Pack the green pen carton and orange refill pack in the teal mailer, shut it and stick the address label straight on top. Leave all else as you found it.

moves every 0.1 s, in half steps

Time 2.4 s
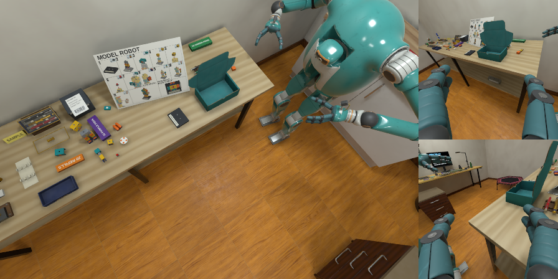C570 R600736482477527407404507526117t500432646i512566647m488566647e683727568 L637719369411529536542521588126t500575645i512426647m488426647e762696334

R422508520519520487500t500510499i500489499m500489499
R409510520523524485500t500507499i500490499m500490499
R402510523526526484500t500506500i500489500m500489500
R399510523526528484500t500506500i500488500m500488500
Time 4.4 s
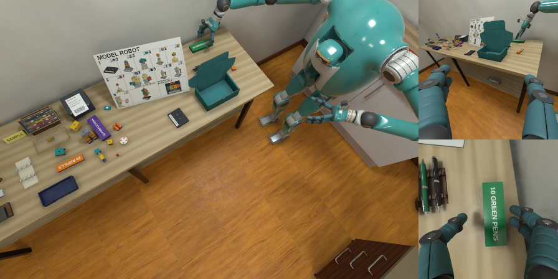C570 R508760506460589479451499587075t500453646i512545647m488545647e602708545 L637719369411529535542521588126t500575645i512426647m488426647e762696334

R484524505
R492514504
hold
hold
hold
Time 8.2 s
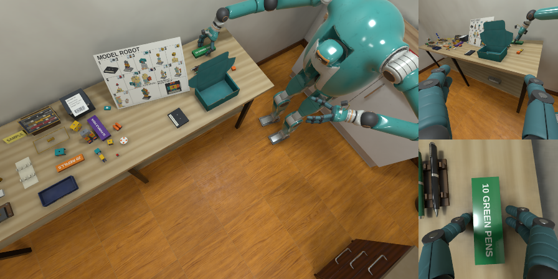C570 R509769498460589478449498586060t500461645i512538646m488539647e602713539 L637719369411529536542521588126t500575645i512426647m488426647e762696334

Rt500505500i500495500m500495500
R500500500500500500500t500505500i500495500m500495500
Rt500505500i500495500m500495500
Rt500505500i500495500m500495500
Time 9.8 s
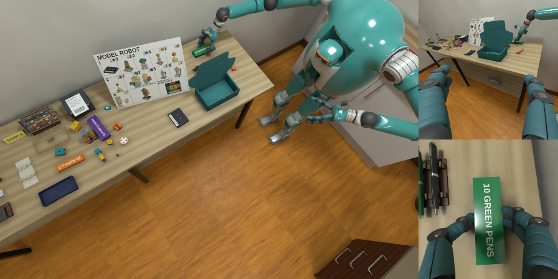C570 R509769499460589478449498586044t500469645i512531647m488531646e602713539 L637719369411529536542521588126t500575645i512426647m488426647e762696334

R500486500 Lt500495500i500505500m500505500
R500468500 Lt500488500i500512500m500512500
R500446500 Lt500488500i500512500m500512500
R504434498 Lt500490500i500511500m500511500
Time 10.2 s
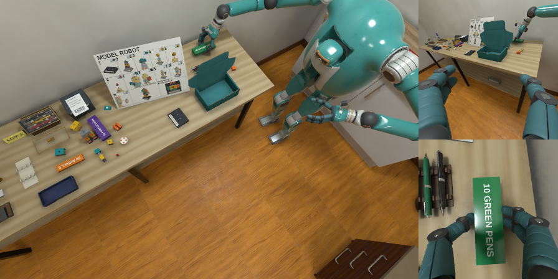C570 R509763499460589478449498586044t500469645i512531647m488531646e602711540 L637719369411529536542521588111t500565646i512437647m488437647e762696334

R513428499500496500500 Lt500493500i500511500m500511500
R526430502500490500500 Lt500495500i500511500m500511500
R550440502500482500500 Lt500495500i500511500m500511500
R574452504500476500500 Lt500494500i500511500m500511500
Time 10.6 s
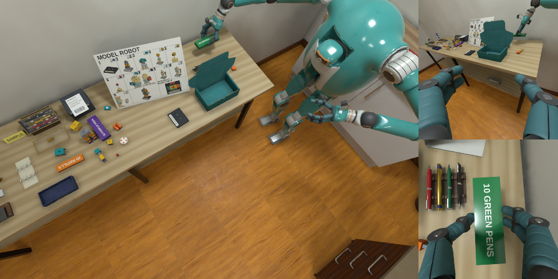C570 R515749498461589475443498582044t500469645i512531647m488531646e603707548 L637719369411529536542521588090t500557646i512450647m488450647e762696334

R593464505500470500500 Lt500492500i500511500m500511500
R605470505500464500500 Lt500491500i500511500m500511500
R613472505501462498500e557476571 Lt500491500i500505500m500505500
R614474503500462497500e556470565 Lt500491500i500505500m500505500
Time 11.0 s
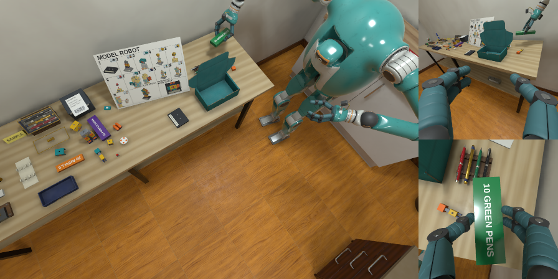C570 R538741500468589467425497566044t500469645i512531647m488531646e615703563 L637719369411529536542521588068t500547646i512462647m488462647e762696334

R614474503500462497500 Lt500492500i500504500m500504500
R611474504500462500500 Lt500492500
R605476505500462500500 Lt500497499i500504499m500504499
R596478503500466497500 Lt500489498i500510498m500510498
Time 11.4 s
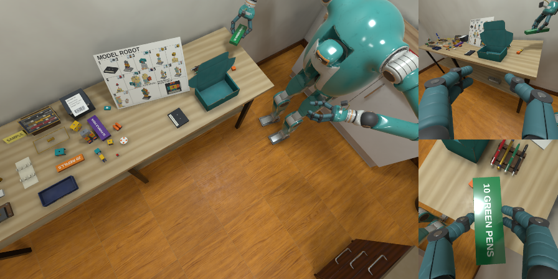C570 R562736500479589460409497542044t500469645i512531647m488531646e627697574 L637719369411529536542521588055t500538646i512465647m488465647e762695334

R573482501500474497500 Lt500497500i500502500m500502500
R552488500498482499500 Li500497500m500497500
R526494502500490500500 Lt500503501i500495501m500495501
R509498501
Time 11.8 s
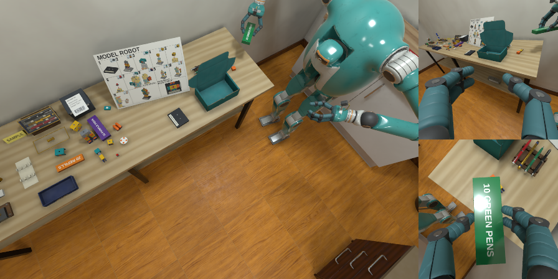C570 R574733501485589457404498529044t500469645i512531647m488531646e634695578 L637719369411529536542521588051t500535646i512467646m488467646e762695334

hold
hold
hold
hold
L497498498506498499500
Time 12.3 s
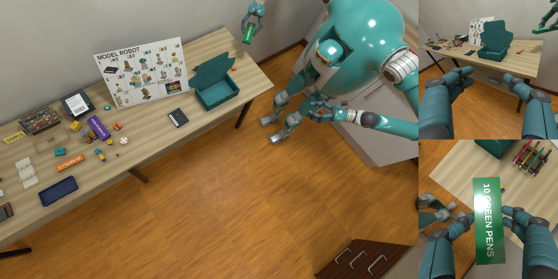C570 R574733501485589457404498529044t500469645i512531647m488531646e634695578 L637719369411529536542521588053t500536646i512466647m488466647e762696334

L494498495510496500500
L493496493516496499500
L490494490520494497500e493494493
L485494487524492498500e489498492
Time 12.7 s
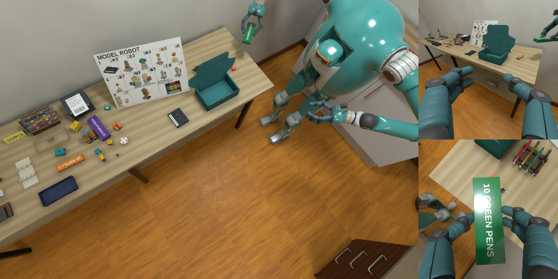C570 R574733501485589457404498529044t500469645i512531647m488531646e634695578 L635718368410526535539509592053t500536646i512466647m488466647e761696333

L482492484530490497500e489502492
L479492478535488496500e486504492
L477490474540486496500e486504492
L476490468542484496500e486504492
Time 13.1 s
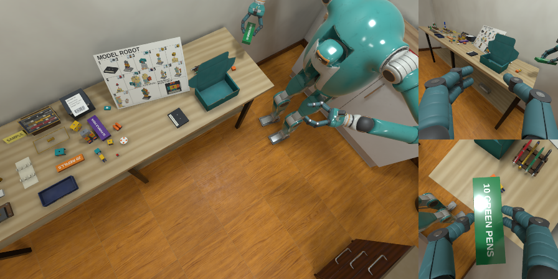C570 R574733501485589457404498529044t500469645i512531647m488531646e634695578 L630715363407519533529482594053t500536646i512466647m488466647e758697331

L472488460548482495500e481506492
L470490453552480496500e481502489
L467488447555478495500e482500487
L466494438561476495500e477502488
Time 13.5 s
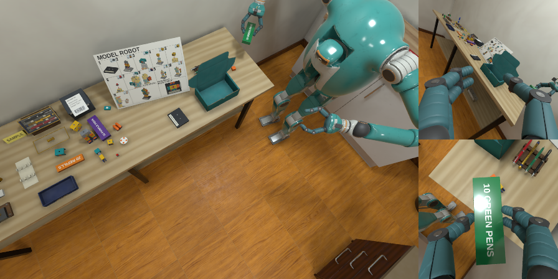C570 R574733501485589457404498529044t500469645i512531647m488531646e634695578 L623713352404511524514445582053t500536646i512466647m488466647e754698329

L465496433562474496500e473500486
L466500424565470495500e473498486
L468502415568468495500
L470508409571466494500
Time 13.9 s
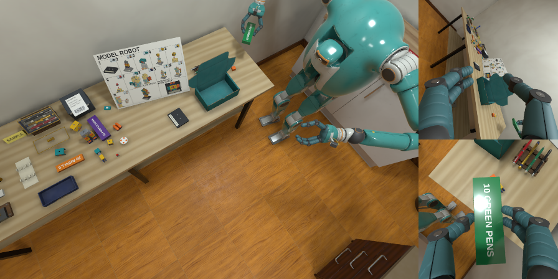C570 R574733501485589457404498529044t500469645i512531647m488531646e634695578 L616713334400507506497411546053t500536646i512466647m488466647e748698326

L471512403572464496500
L474520400574460497500
L479526396576458498500e468496487
L487532395576456498500e469496488
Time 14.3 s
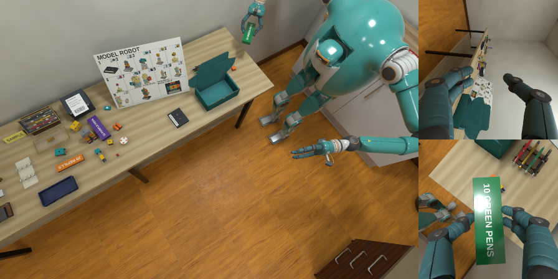C570 R574733501485589457404498529044t500469645i512531647m488531646e634695578 L610718311403513482489401489053t500536646i512466647m488466647e742697323

L493538397576454498500e471490486
L501546400576450498500e468492487
L507544404574448499500e469490488
L514552412574448499500e468486487
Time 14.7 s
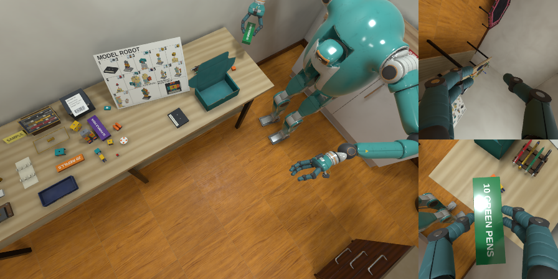C570 R574733501485589457404498529044t500469645i512531647m488531646e634695578 L611728289414531459503424436053t500536646i512466647m488466647e735696321

L520554418573446501500e468484487
L524554429573444501500e471486489
L528548441570442502500e468484489
L533550455569442500500e470484491
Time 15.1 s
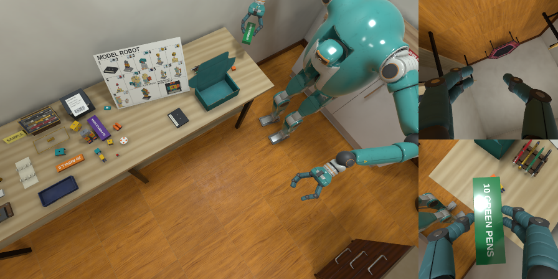C570 R574733501485589457404498529044t500469645i512531647m488531646e634695578 L617740274433555450537467413053t500536646i512466647m488466647e728693318

L536546464568442502500e473482490
L535542476565442502500e473482490
L532534486563442501500e471482492
L530524497563444501500e473480493
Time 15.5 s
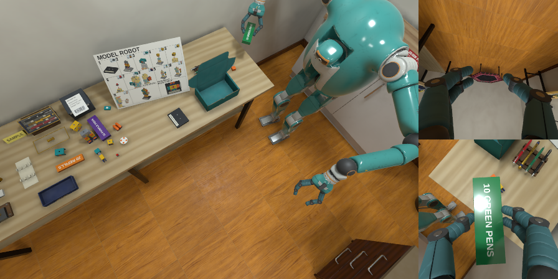C570 R574733501485589457404498529044t500469645i512531647m488531646e634695578 L625749270453578458572507431053t500536646i512466647m488466647e723689316

L525518506560446502500e476482495
L521514515559448501500e475484494
L518504520556450501500e479482495
L514500525554454500500e481482496
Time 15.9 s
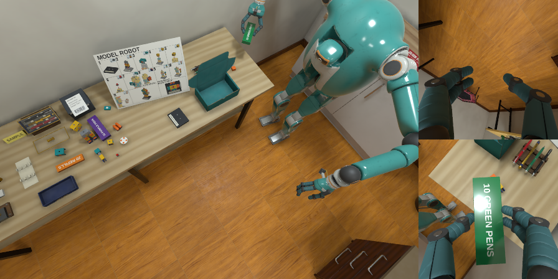C570 R574733501485589457404498529044t500469645i512531647m488531646e634695578 L629751273465591479592529472053t500536646i512466647m488466647e718685315

L511492530552458500500e482484497
L510492537551464497500e484490498
L510494541548468495500e487494498
L507492545546472494500e487496498
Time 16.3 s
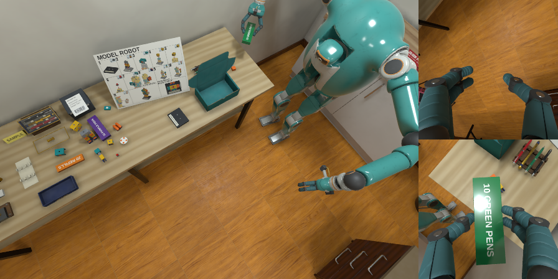C570 R574733501485589457404498529044t500469645i512531647m488531646e634695578 L632750282469595505595530509053t500536646i512466647m488466647e715682315

L504486542544476494500e486496499
L502480538541480495500e486494499
L500480537538484495500e486496499
L500482534534486497500e491500499
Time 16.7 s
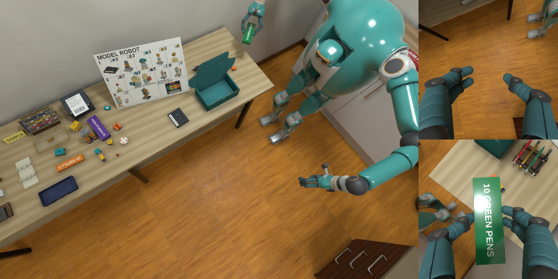C570 R574733501485589457404498529044t500469645i512531647m488531646e634695578 L632745291470591529593521531053t500536646i512466647m488466647e712681314

L497476528528488498500e493496500
L499478522527490497500e490498500
L499478519521492498500e493498500
L498486516518494498500e494500501
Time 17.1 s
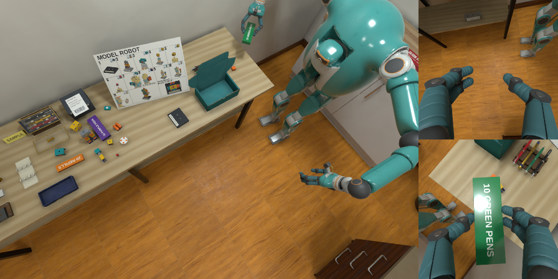C570 R574733501485589457404498529044t500469645i512531647m488531646e634695578 L632741296469585543590513541053t500536646i512466647m488466647e710681314

L496486512513496499500
L499492509507498500500
L500494503504498501500
hold
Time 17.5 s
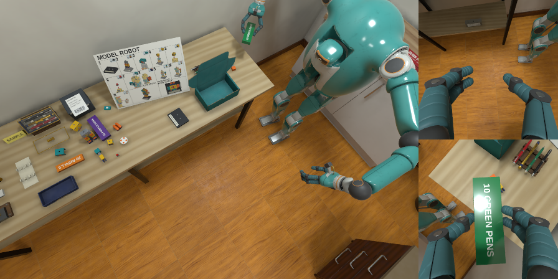C570 R574733501485589457404498529044t500469645i512531647m488531646e634695578 L631739298468582547590511543053t500536646i512466647m488466647e710681314

L500500500
hold
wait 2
B500501499
B501502498
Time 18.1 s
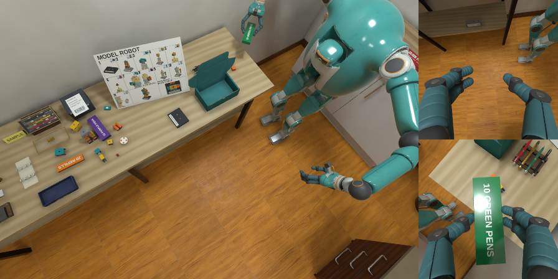C570 R574733501485589457404498529044t500469645i512531647m488531646e634695578 L631739298468582547590511543053t500536646i512466647m488466647e710681314

B502504497
B503505496
B503507495
B504508493
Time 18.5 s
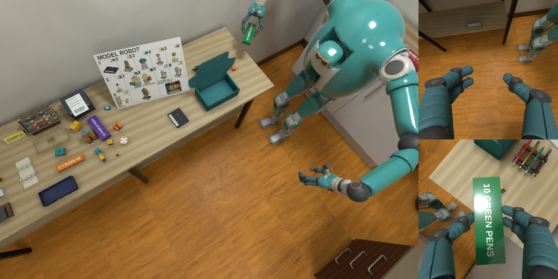C570 R575733499484589458405498530044t500469645i512531647m488531646e635695577 L629739296469582547590511542053t500536646i512466647m488466647e708681311

B505509492
B505511491
B506512490
B507513489
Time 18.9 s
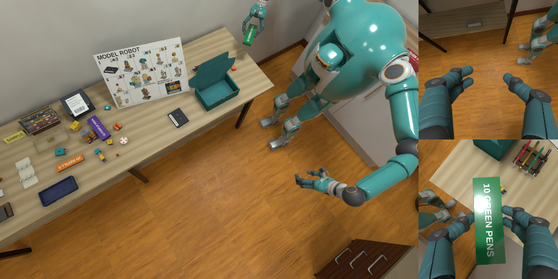C570 R576733497483589458406498533044t500469645i512531647m488531646e638695573 L624739292470582548591511539053t500536646i512466647m488466647e704681306

B507515488
B508516487
B509517486
B509519485
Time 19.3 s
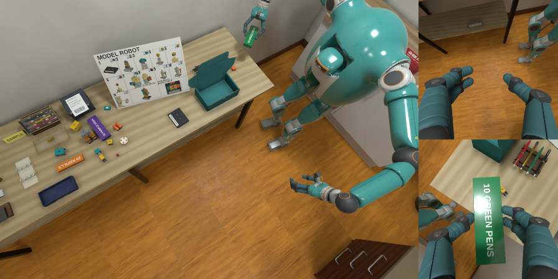C570 R577733494482589459407498537044t500469645i512531647m488531646e642695567 L617739287472582549593511535053t500536646i512466647m488466647e698681298

B510520483
B511521482
B511522481
B511523481
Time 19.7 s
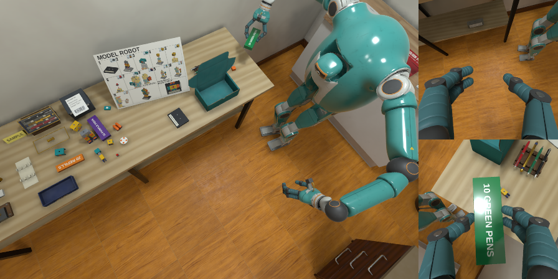C570 R579733490479589460409498542044t500469645i512531647m488531646e648695560 L607739281475582551595511530053t500536646i512466647m488466647e689681288

B512525480
B513526478
B514527477
B514528477
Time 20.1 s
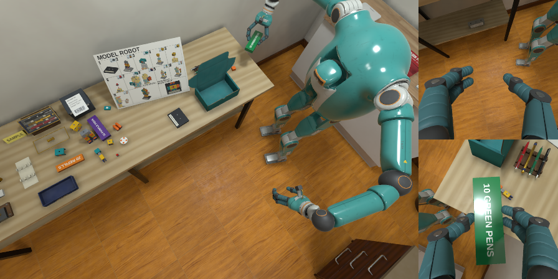C570 R580733484477589461412498548044t500469645i512531647m488531646e654695550 L595739274478582552597511524053t500536646i512466647m488466647e677681276

B515529476
B515529475
B516531474
B516532474
